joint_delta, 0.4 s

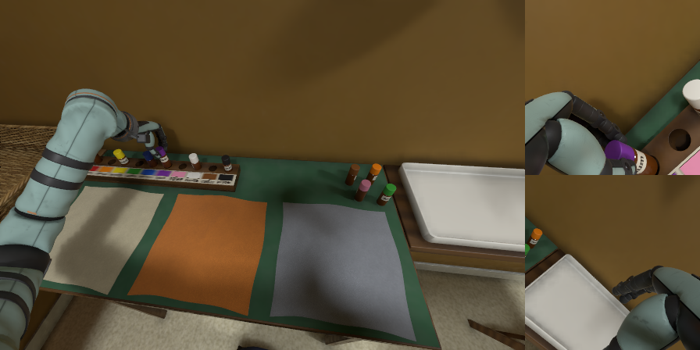R joints -5 96 53 125 -120 101 -172, 423 -368 258, 0 0 -100, 100 0 0, 81, tips 13 -10 103, 18 89 104, 3 90 105. L joints 39 56 4 102 80 -106 55, 580 396 85, 0 0 -100, -100 -7 0, 14, tips 12 -23 105, 17 -49 106, 3 -51 105. Torso joints 143. Base. Head 12 34. Camera 215 18 468, 63 17 -76, 19 -98 -5

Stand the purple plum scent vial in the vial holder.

L490492499498485515490486t503483495i500513495m500506498 B500500500
